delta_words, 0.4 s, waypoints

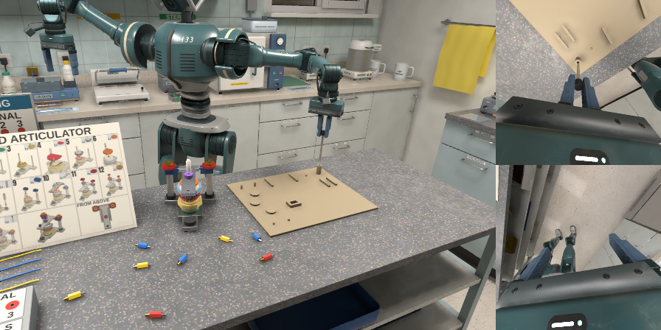R -649 259 1294, 0 100 0, -92 0 40, 110. L 281 432 1195, 1 100 1, -89 0 46, 14. Base. Camera 600, 1 43 90, 100 -3 0

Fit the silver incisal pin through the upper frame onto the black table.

R right 0 L left 45 up 53 near 39 cw 1 close 14
